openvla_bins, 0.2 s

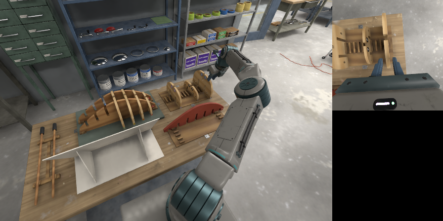R 291 -207 995, -15 40 91, 91 -31 29, 28. Base. Camera 1610, 0 -67 -74

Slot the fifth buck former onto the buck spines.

128 135 136 128 128 128 64 128 128 128
